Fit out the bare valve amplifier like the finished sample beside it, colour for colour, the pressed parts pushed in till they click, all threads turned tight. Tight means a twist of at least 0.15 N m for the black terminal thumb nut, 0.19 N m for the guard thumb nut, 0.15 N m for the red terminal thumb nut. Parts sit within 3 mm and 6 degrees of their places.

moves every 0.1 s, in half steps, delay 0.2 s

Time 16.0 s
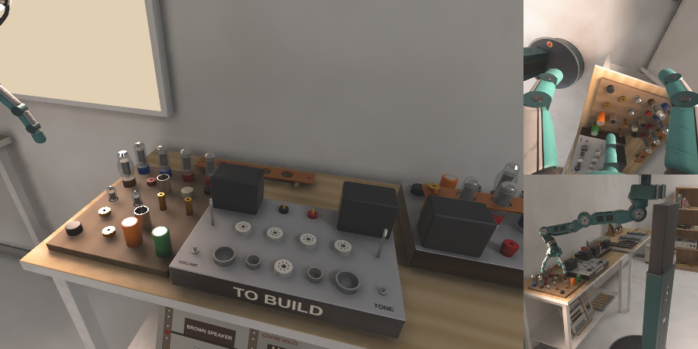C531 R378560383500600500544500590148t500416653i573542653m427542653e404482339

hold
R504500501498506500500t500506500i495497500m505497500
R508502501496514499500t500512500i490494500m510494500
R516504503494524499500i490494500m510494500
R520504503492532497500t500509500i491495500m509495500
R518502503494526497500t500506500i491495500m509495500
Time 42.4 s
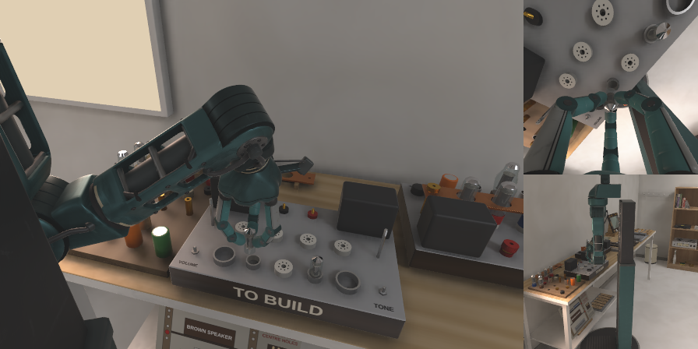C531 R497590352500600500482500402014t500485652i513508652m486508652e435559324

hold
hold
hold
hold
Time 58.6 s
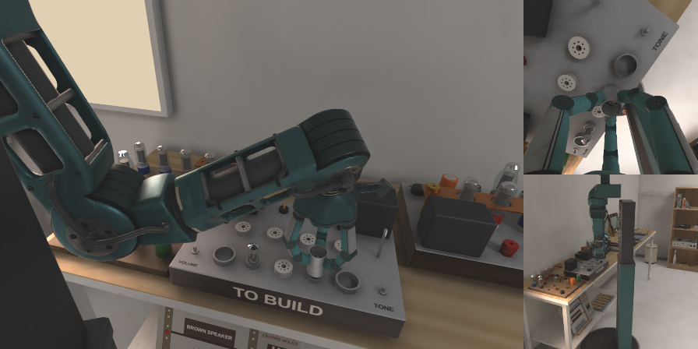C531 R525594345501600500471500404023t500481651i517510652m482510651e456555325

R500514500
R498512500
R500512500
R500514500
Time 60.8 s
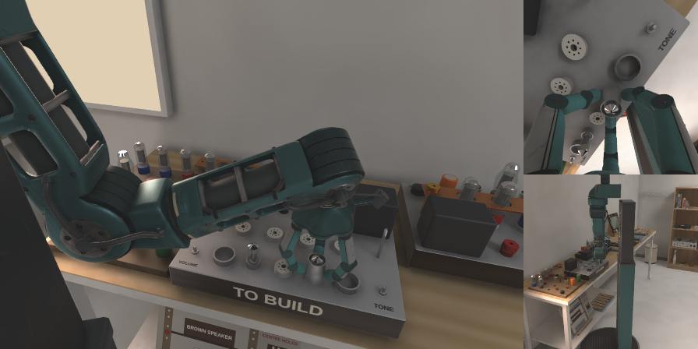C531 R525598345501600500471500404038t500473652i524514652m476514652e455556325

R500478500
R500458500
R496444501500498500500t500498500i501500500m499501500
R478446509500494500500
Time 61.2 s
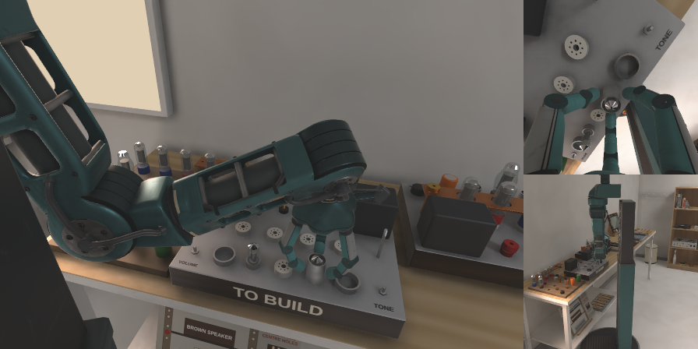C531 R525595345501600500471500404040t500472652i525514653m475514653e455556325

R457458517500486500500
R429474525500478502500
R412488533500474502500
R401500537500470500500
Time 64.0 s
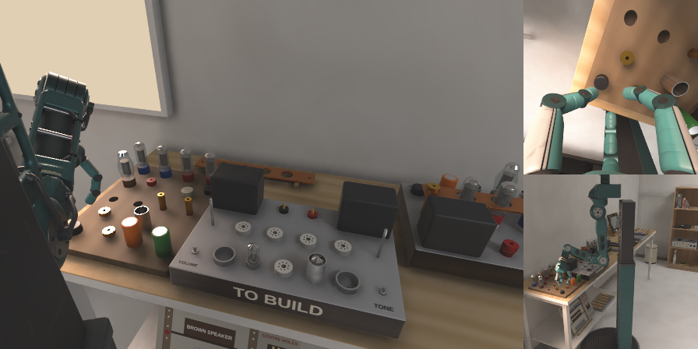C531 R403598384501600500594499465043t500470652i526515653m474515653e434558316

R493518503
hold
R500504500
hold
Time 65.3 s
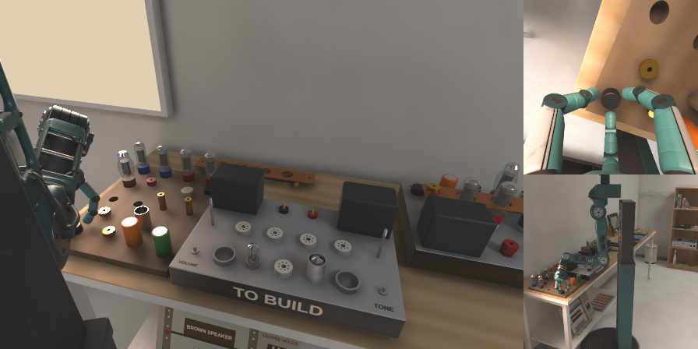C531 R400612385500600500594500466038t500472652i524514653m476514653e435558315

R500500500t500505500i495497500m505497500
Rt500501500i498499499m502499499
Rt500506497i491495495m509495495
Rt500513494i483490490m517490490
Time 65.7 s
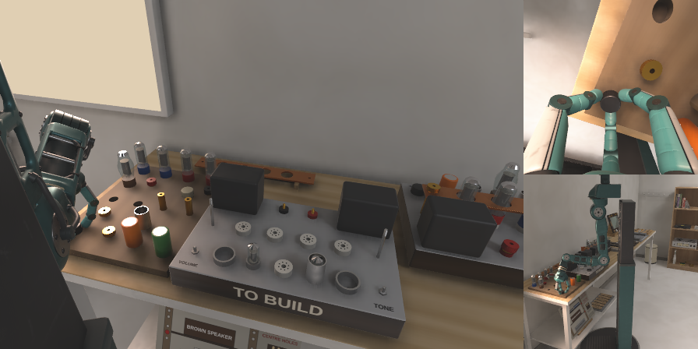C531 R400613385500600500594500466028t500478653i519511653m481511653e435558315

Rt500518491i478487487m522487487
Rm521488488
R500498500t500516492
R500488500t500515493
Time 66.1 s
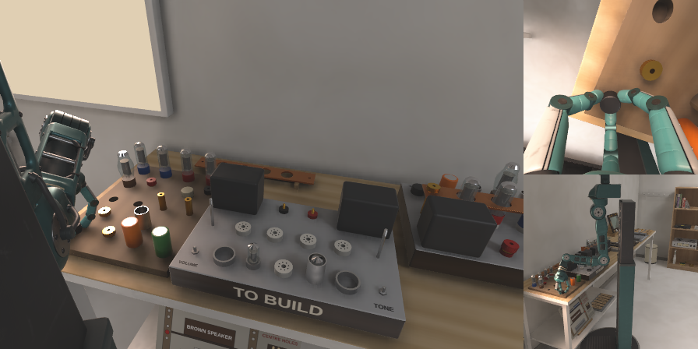C531 R400614385500600500594500466024t500479652i518510652m482510652e435558315

R502476500
R518460499500502500500
R539446498500506500500
R565442496500510500500
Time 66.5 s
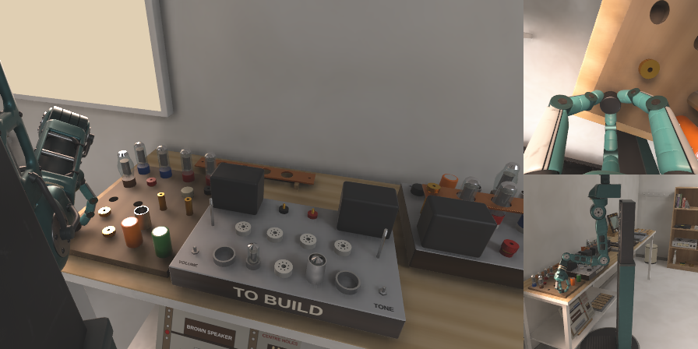C531 R400611385500600500594500466024t500480651i517510652m482510652e435558315

R588446496500514500500
R603456492500518498500
R607464487498522498500
R606472480498530498500
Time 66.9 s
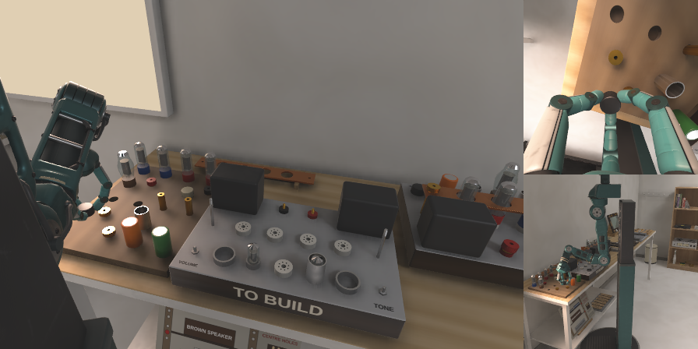C531 R413599384499600501591501459024t500480651i517510652m482510652e433558312

R603478476498536498500
R597482473498538498500
R592486470500538498500
R588488469500540498500
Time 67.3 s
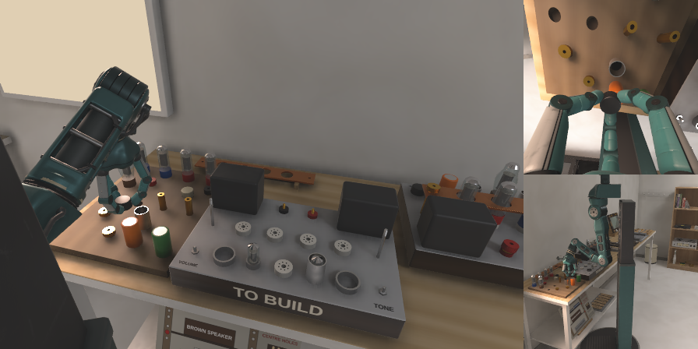C531 R435593380500600500581501441024t500480651i517510652m482510652e428558311

R584490469498540498500
R586490469498540498500
R586488469498540498500
R586488471498538500500
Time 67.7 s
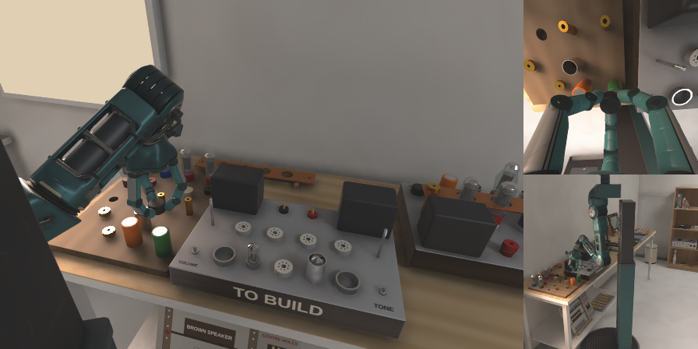C531 R454590373500600501560501420024t500480651i517510652m482510652e423558314

R590490472498538500500
R593490472498540498500
R595490473498540498500
R602490472500536500500
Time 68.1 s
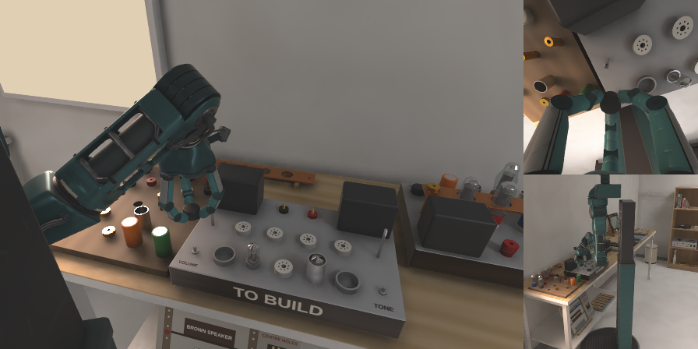C531 R472587366499600500535501406024t500480651i517510652m482510652e427558320

R608490471500532500500
R610492469498526498500
R611494467498518498500
R609496465498510498500
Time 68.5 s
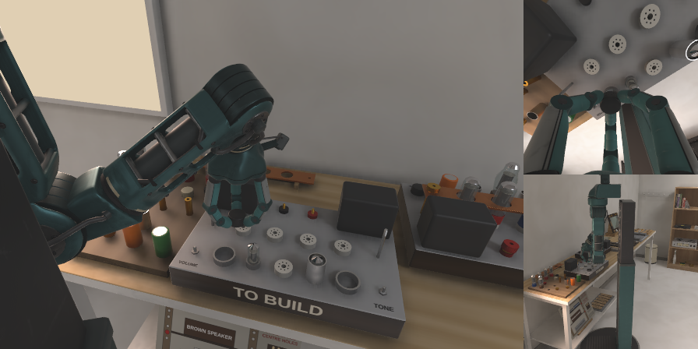C531 R494585360499600501509501400024t500480651i517510652m482510652e440558325

R607498464500506498500
R605500464500500498500
R605504462500492498500
R604512460498486498500
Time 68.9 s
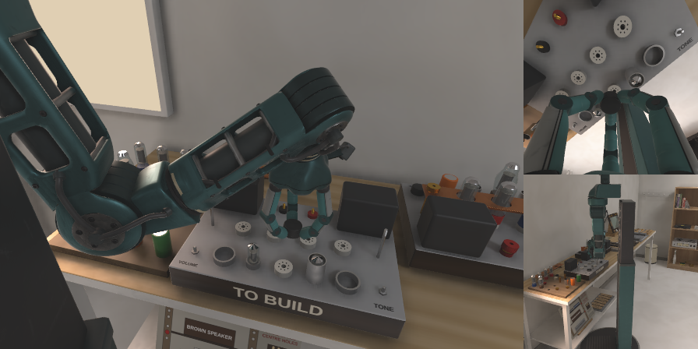C531 R518584352500600500499500400024t500480651i517510652m482510652e458555327

R599520461498482498500
R587528465500482500500
R569534470500484500500
R548538477500488498500
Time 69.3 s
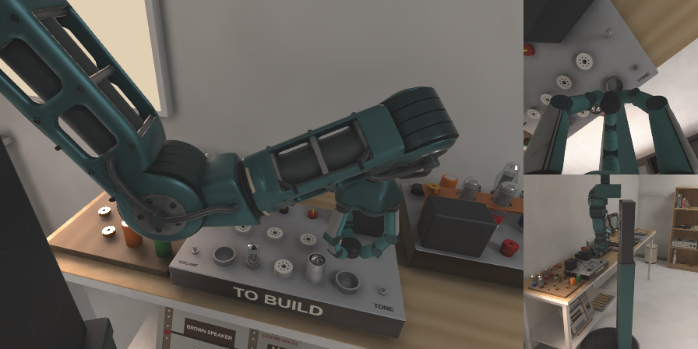C531 R540587343500600500508500400024t500480651i517510652m482510652e477546324

R530538487500492498500
R515530494
R504520499
R498510500
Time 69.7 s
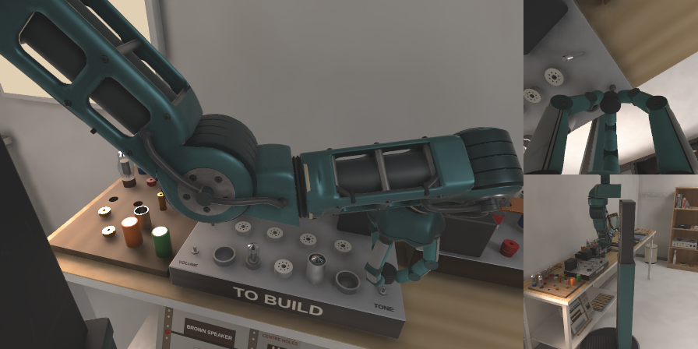C531 R551595338500600501517501402024t500480651i517510652m482510652e489538322

hold
hold
R500500500
hold
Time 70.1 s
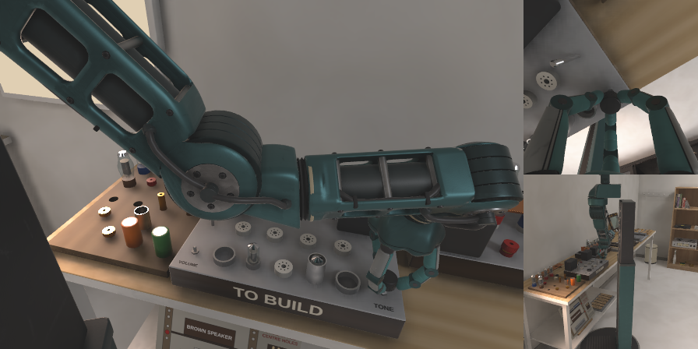C531 R552597338500600500518500402024t500480651i517510652m482510652e489537322

hold
R502504500
R502510502
R502512502
R502510500
R500508500
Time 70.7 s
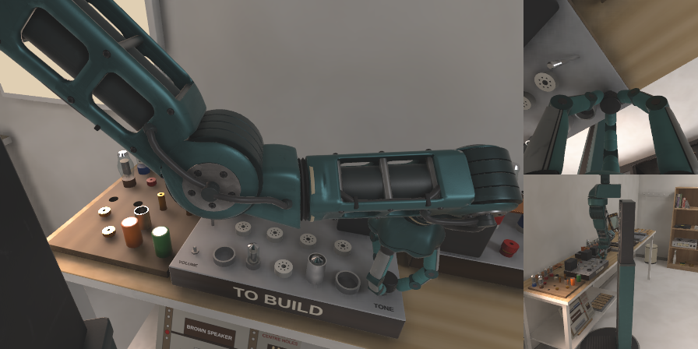C531 R552598338500600500518500402024t500480651i517510652m482510652e489537322

R500508500
hold
R500502500
hold
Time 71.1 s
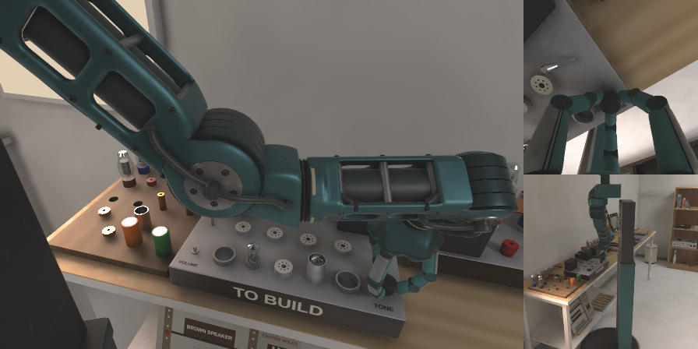C531 R552600338500600500518500402024t500480651i517510652m482510652e490537322

hold
R500506500t500523487i471484480m529483480
R500512500t500526485i467482476m533481476
R500514500t500527484i467482475m533480475
R500512500i467482475
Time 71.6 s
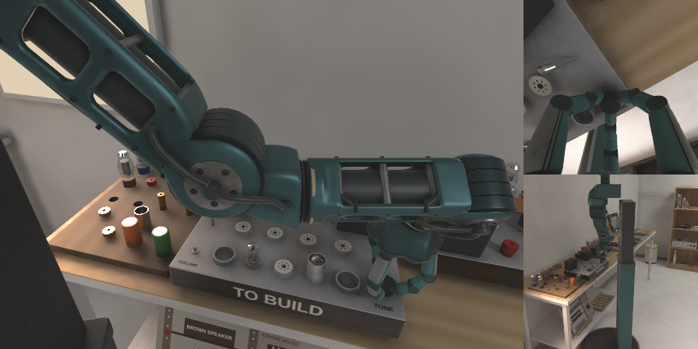C531 R552601338500600500518500402023t500480651i517510652m482510652e490537322

R500516500t500526485i468482476m534480475
R500522500
hold
hold
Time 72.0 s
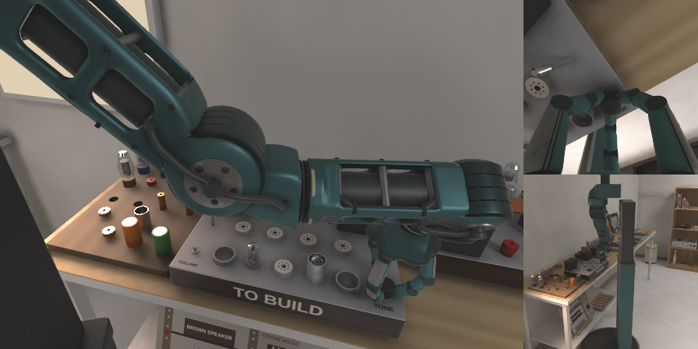C531 R552602338501600501518500402022t500481651i516509651m482510651e490536322

hold
R500514500t500520490i475485484m527484483
R500510500t500507497i491495496m510494496
R500504500t500499500i500500501m500500501
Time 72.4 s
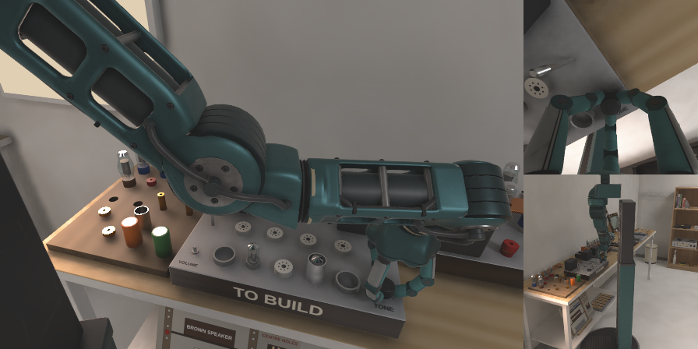C531 R552603338501600500518500402022t500481651i516509651m482510651e491536322

R500502500t500499500i501500500m499500500
R500502500t500499500i501501500m499501500
Rt500499499i501501499m499501499
Rt500497499i503502499m498501499
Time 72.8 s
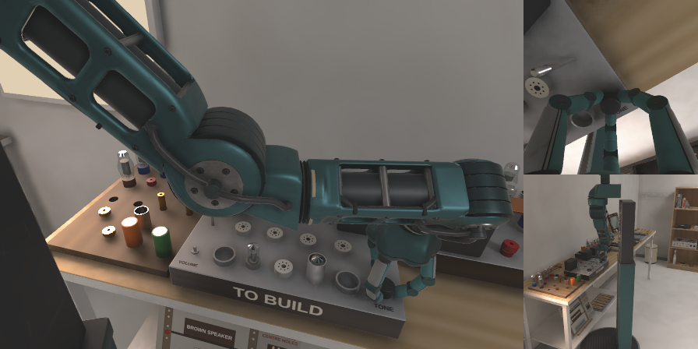C531 R552602338500600500518500402026t500478651i518510652m481511652e490537322

Rt500497499m497501499
R500498500t500498500i502501500m498501500
R500490500t500498501i503502501m498501501e500490500
R500474500t500498502m498501501e500474500
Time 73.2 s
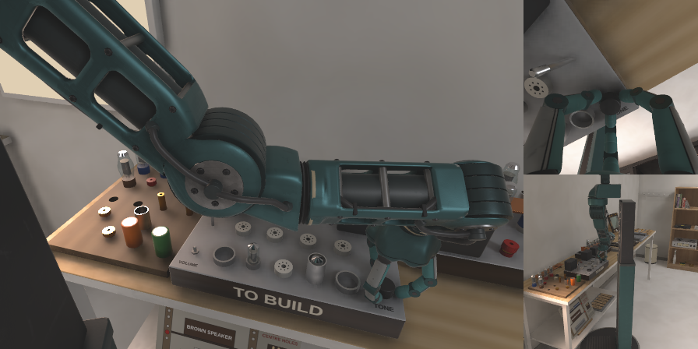C531 R552603338500600500518500402032t500475650i520512651m478513651e490537322

R500458500t500498502i503502502e500462500
R500448500t500498501i502501501e498460500
R498450500e498462500
R498458500e500460500
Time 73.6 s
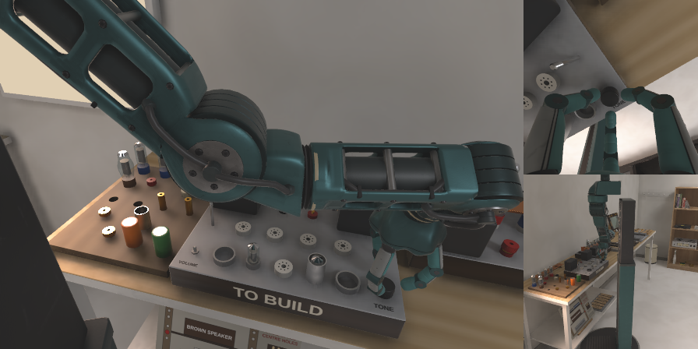C531 R553596338500600500518500402037t500473652i523513652m476514652e490532322

R500460500e500458500
R500464500e500458500
R500474500i501500500e502458500
hold
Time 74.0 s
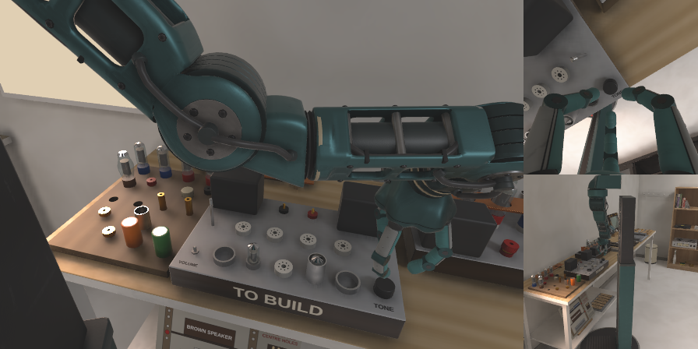C531 R552586338500600500518500402039t500472652i524514652m476514652e490523322

hold
hold
hold
hold
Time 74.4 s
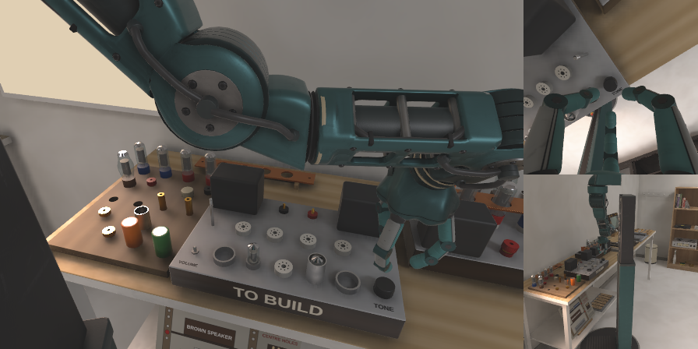C531 R552584338500600500518500402039t500472652i524514652m476514652e490518322

R489498504t500497500i503502500m497502500
R476498508500498500500
R457500515500496500500i502501500
R438500521500494500500
R417502527500492500500
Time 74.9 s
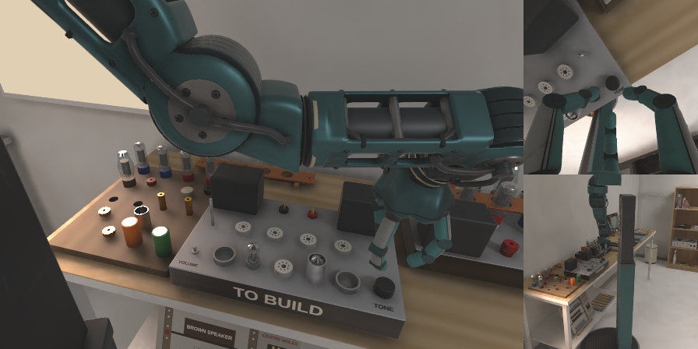C531 R550584339500600500518500402043t500470652i526515652m474515652e487520322

R402502533500490500500
R395500536500488502500
R395500536500488502500
R395500536500488500500
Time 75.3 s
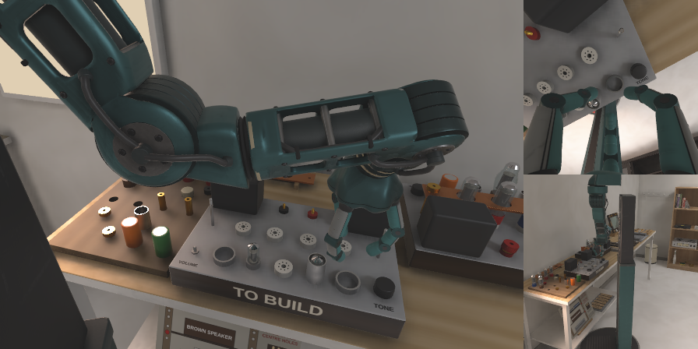C531 R534584345501600500524500403045t500469652i527516652m473515652e472531325

R395502536500488500500
R395502536500486502500
R397502534500484502500
R395504534500480500500
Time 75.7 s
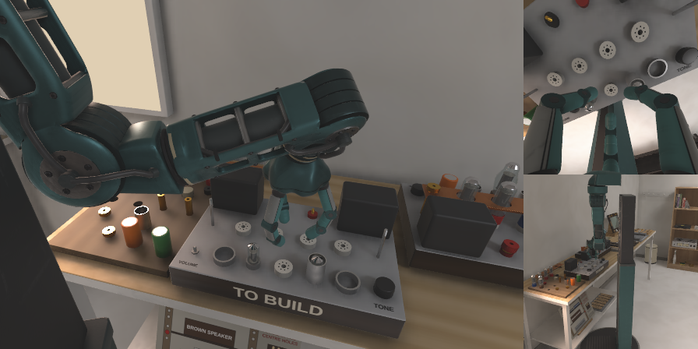C531 R511584353501600500532500405045t500469652i527516652m473515652e452538326

R395504534502476500500
R398504532502470502500
R400504529500466502500
R405504527500464502500
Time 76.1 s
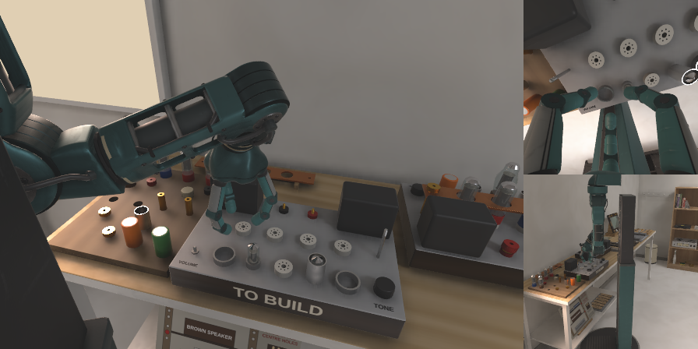C531 R488585360501600500546499411045t500469652i527516652m473515652e435540324

R411504526502462502500
R419502524502462502500
R426502521502462500500
R428502519500462500500
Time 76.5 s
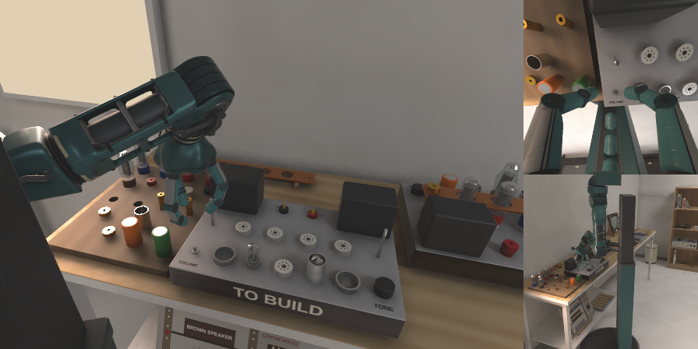C531 R468586367501600500568499427045t500469652i527516652m473515652e425540319

R432502520500462502500
R434504518500462502500
R439506517502462502500
R443510515502464502500
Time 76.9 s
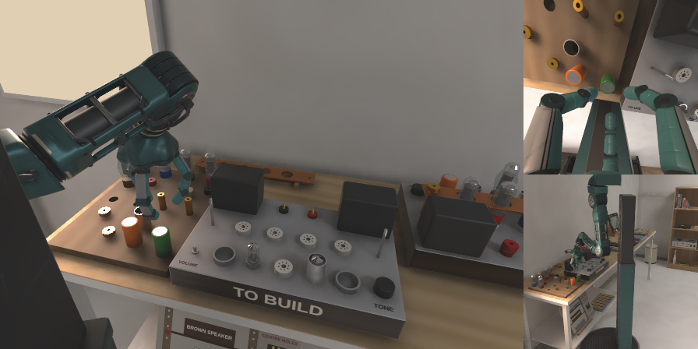C531 R452586371501600500586499449045t500469652i527516652m473515652e424539314

R447514516500464502500
R457520514500468502500
R468526509500476502500
R483524505502488500500
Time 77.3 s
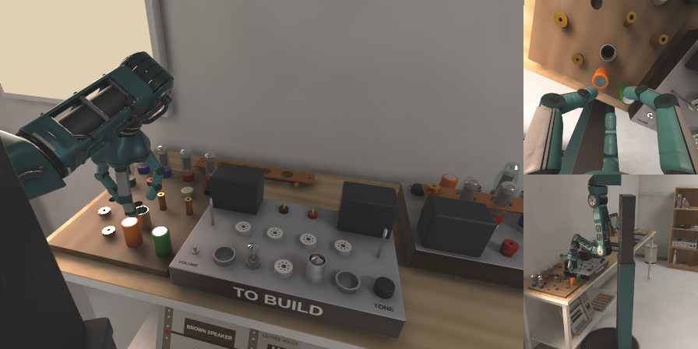C531 R440588375501600500597499475045t500469652i527516652m473515652e427539312

R494516501502496500500
R498508498
hold
hold
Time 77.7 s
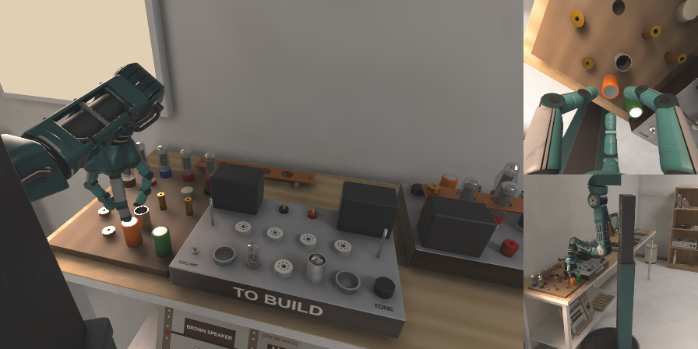C531 R435593376500600500599500486045t500469652i527516652m473515652e428539312

hold
R502508500
R502516500
R500530500
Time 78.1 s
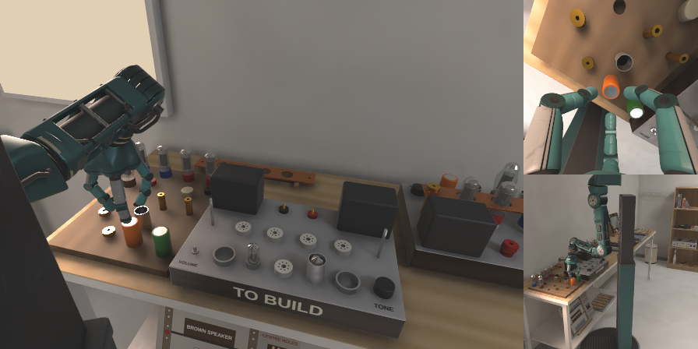C531 R435593376500600500599500486045t500469652i527516652m473515652e428539312

R500540500
R500540500
R500534500t500502500i498499500m502499500
R500524500t500505500i496498500m504498500
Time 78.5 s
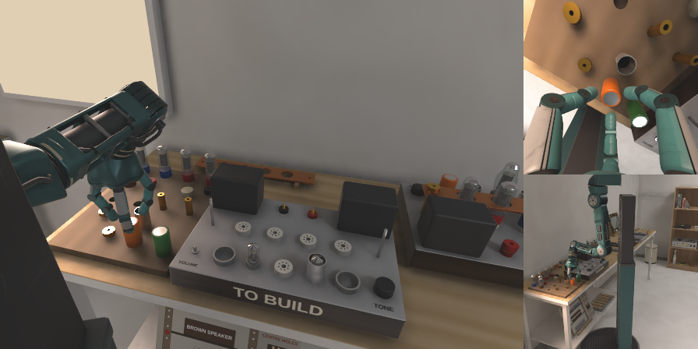C531 R435600376500600500599500486045t500469652i527516652m473515652e428539312

R500514500i496498500
R500506500t500504500i496498500m504498500
Rt500504500i496498500m504498500
Rt500504500i496498500m504498500
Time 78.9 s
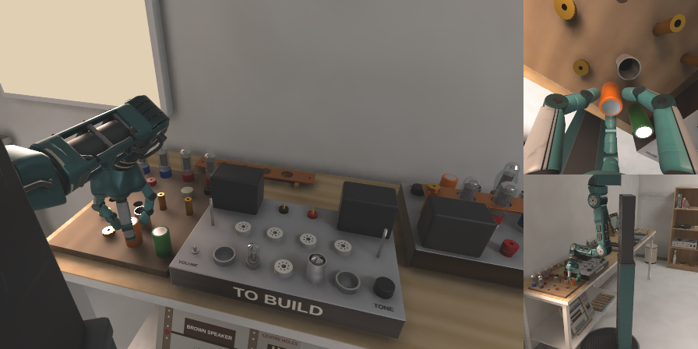C531 R435605376500600500599500486037t500473652i524514652m476514652e428539312

Rt500504500i496498500m504498500
Rt500499500i499500500m504498500
Rt500506498i492495497m507496497
Rt500513495i484491492m515491492
Rt500516493i481489490m518490490
R500498500
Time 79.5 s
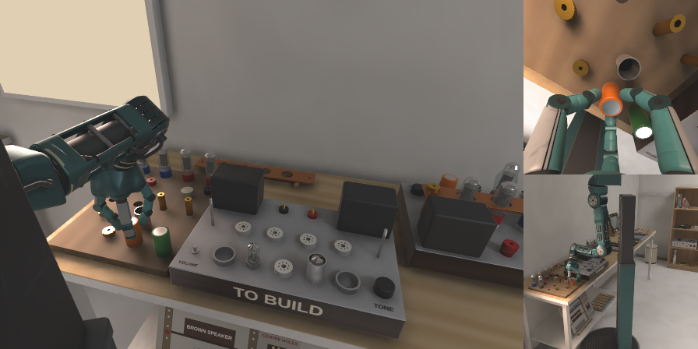C531 R435605376500600500599500486031t500476653i521512653m480511653e428539312

R500490500
R502476500i482489490
R508456501500508500500t500515493m518490490
R516440501500516500500i481489489
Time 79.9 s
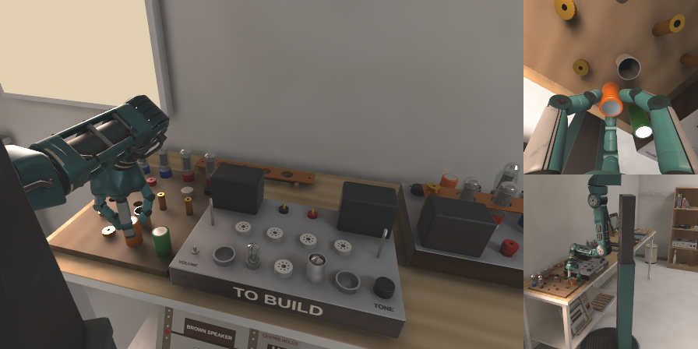C531 R435604376500600500599500486028t500478652i520511652m481511652e428539312

R526434500500526500500t500516492i479488488m520488488
R537438498498534500500m520489489
R547448495498536500500
R554460492500538500500
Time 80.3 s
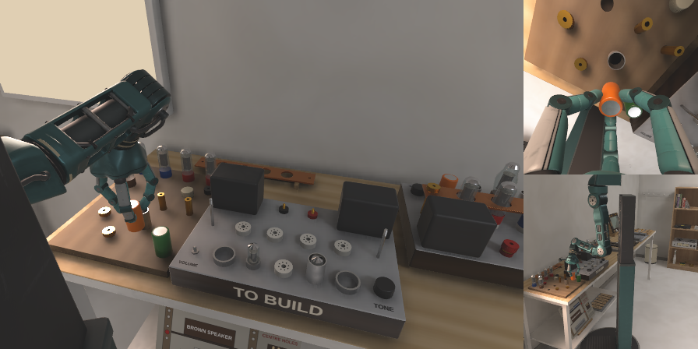C531 R439593376500600501597500475028t500478652i519511652m481511652e427539312

R560472489500538500500
R563480488500538500500
R565486484500538500500
R568488482498538498500
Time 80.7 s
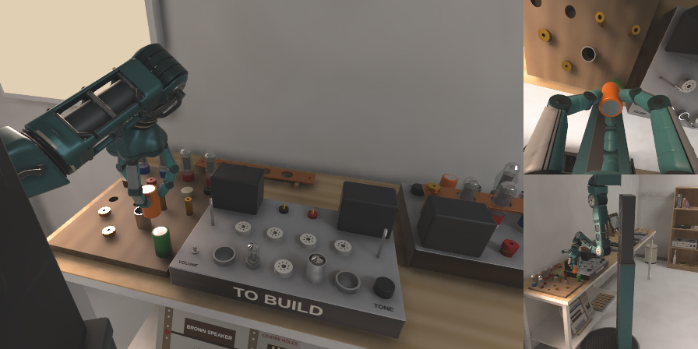C531 R450584374500600500586500449027t500478652i519511652m481511652e425539314

R572490483498538498500
R574490481500538498500
R578490480500536500500
R583490477498536500500
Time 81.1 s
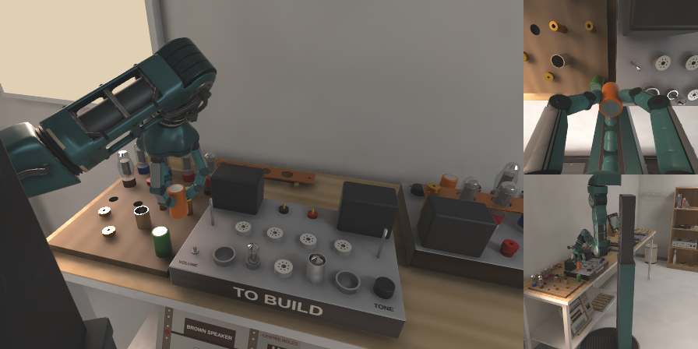C531 R464581371500600500568500427027t500478652i519511652m481511652e426540318

R591488474498538498500
R598486471500536498500
R602486470500532498500
R602488468498530500500
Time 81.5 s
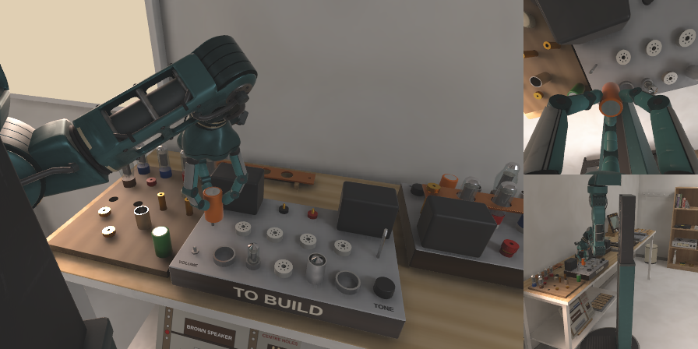C531 R482579365500600500545500411027t500478652i519511652m481511652e433540324

R603490464498524500500
R603492462500518498500
R604494460500512498500i480487489m519488489
R602496459498508498500i480487489m519488489
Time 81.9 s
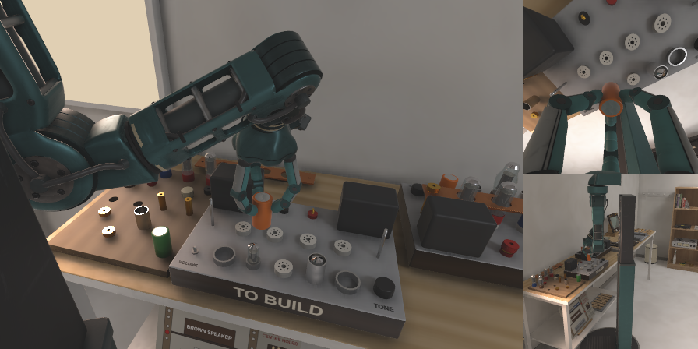C531 R504576358499600500524500403027t500478652i519511652m481511652e448539327

R598502459498504498500i480487489m519488489
R587512459i480487489m519488489
R571528463i480487489m519488489
R549544469i480487489m519488489
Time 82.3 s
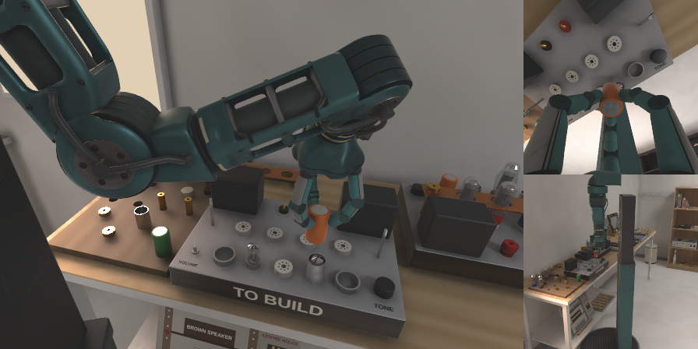C531 R526576349500600500517500402027t500478652i519511652m481511652e465534326

R525548480i480487489m519488489
R508544489i480487489m519488489
R499532496i480487489m519488489
R498520500i480487489m519488489
